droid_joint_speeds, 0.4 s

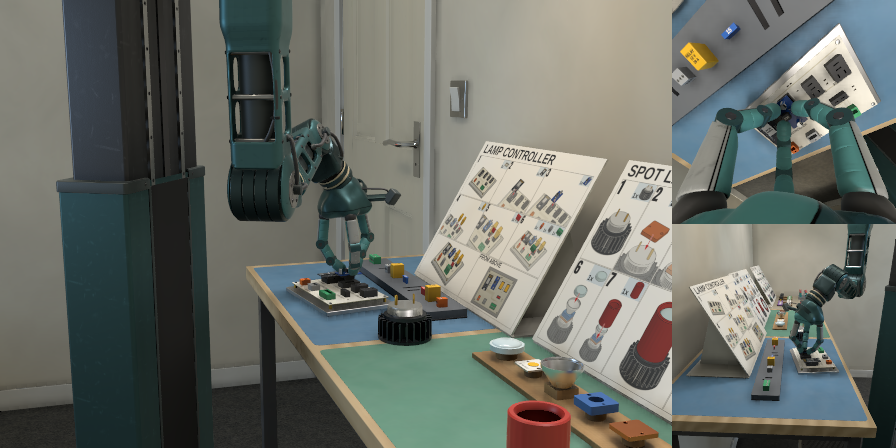R joints -95 -6 114 -28 -73 -146, 111 327 58, 9 3 -100, -50 -86 -7, 16, tips 0 -14 151, 17 10 152, -15 8 152. Torso joints 744. Base. Camera 508 -1041 378, -29 94 -17, 96 29 -1

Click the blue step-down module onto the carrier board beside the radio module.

[-0.01, -0.02, -0.06, -0.03, 0.07, 0.04, 1.00, 0.000, 0.007, -0.004, -0.008, -0.004, -0.002, 0.009, -0.004, -0.002, 0.000, 0.000, 0.000, 0.000]
